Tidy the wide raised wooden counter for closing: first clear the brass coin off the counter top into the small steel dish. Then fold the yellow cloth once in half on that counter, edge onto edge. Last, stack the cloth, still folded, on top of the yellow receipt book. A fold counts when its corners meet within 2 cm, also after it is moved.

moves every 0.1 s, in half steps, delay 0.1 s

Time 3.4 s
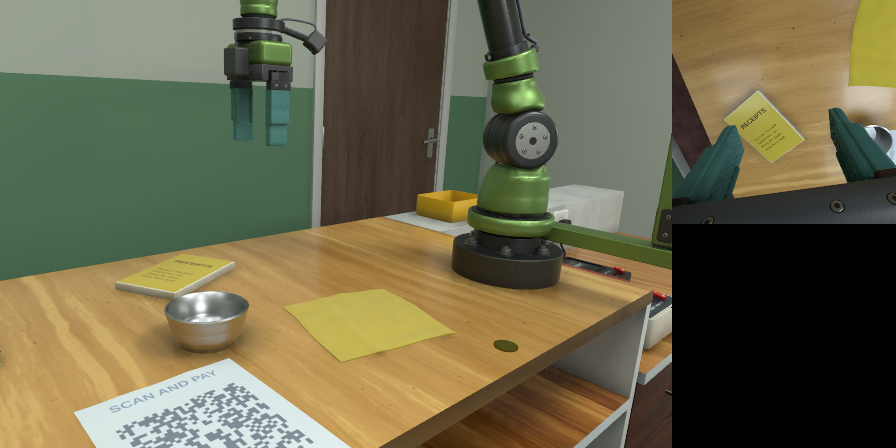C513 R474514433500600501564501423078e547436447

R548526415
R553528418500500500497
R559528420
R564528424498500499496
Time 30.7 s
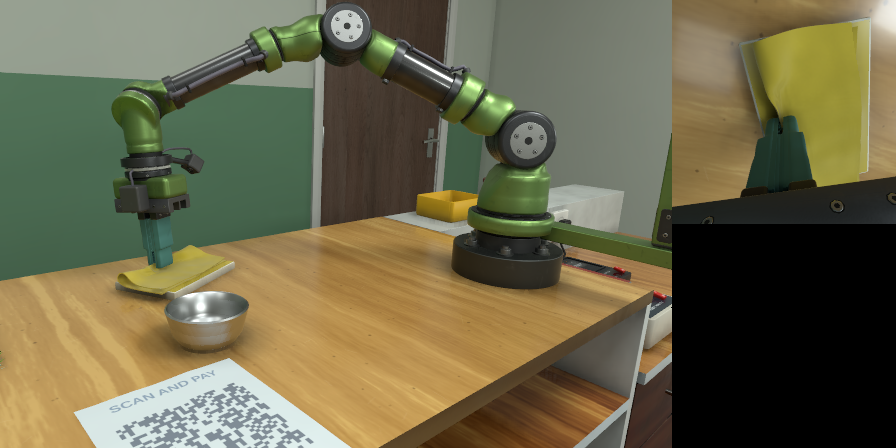C513 R437560433509600497593490465002e502475451

hold
hold
hold
hold
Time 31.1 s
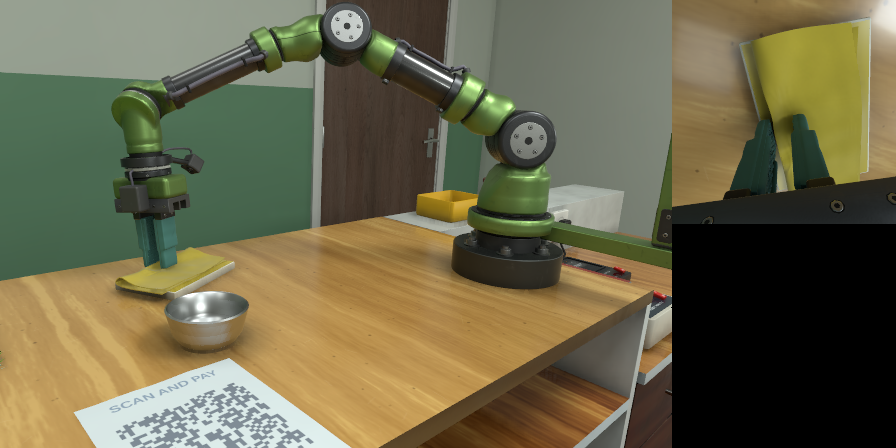C513 R437560434509600497593490465018e502475451

R500496500
R500488500
R499472502
R499458502
R508448502500500500513
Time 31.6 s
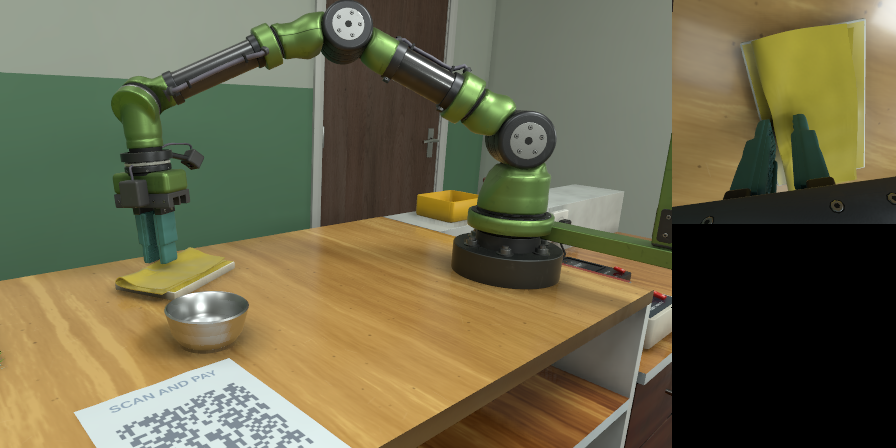C513 R437557434509600497593490465018e503473451

R522444505
R538440506498500499534
R553438506e548436520
R554442507500500500537
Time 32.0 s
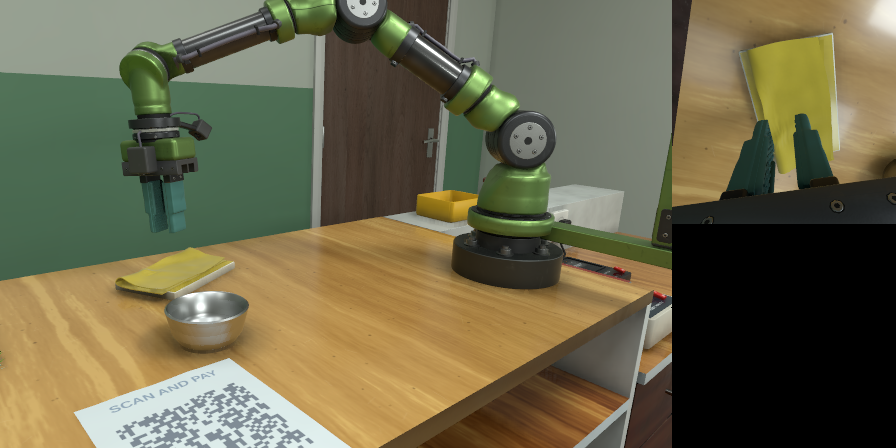C513 R441545434509600496593490465029e508464452

R548450507
R538462506501500498512
R526476504
R515488500
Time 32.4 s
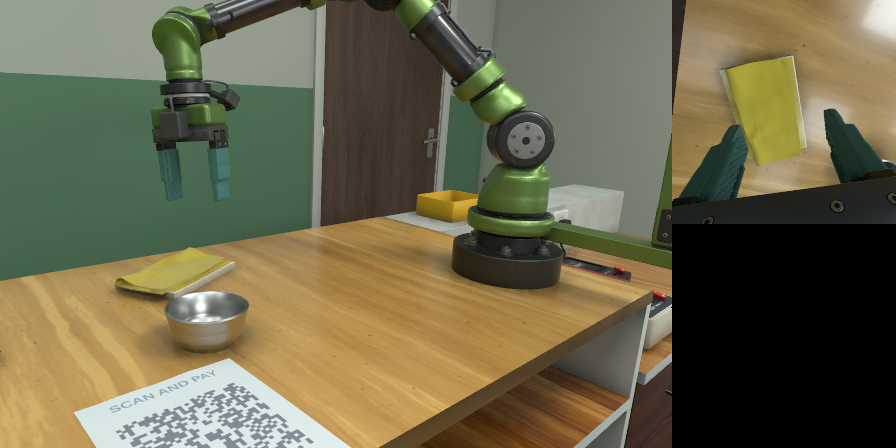C513 R451534436509600496593490465070e518453454

hold
hold
hold
hold
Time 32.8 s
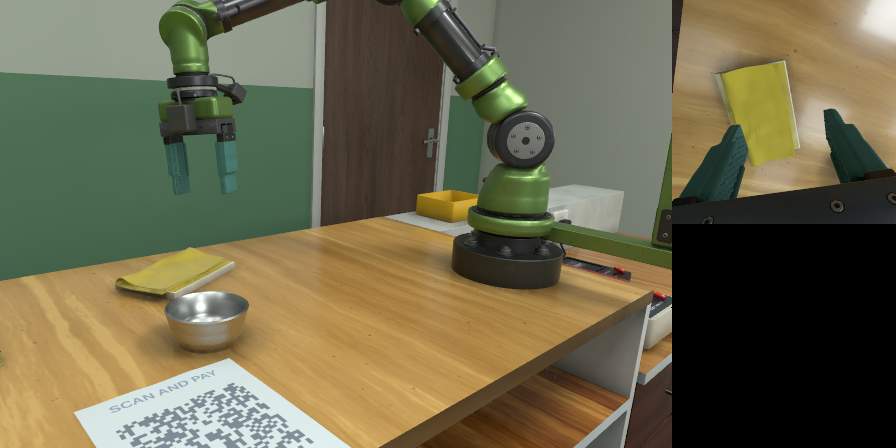C513 R453533436509599496593490465070e520452455

hold
hold
hold
hold
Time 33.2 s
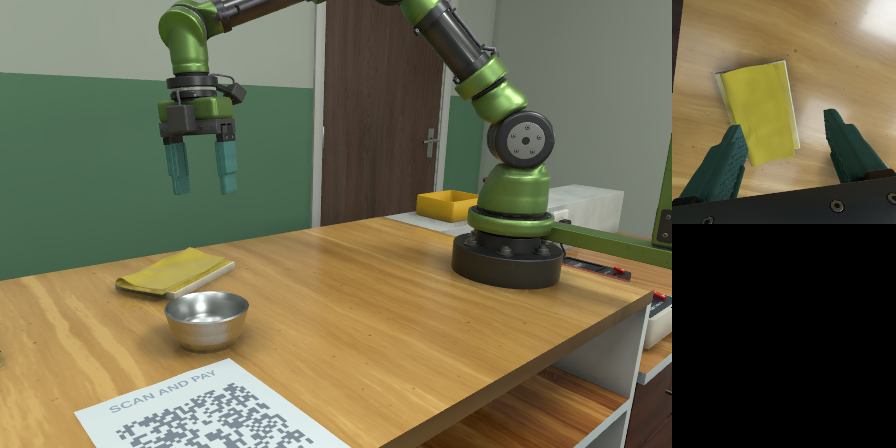C513 R453533436509599496593490465070e520452455

hold
hold
hold
hold
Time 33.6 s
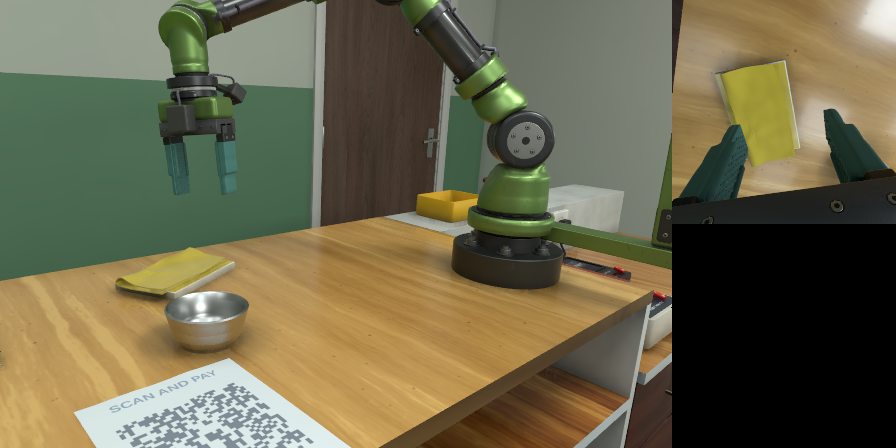C513 R453533436509599496593490465070e520452455

done
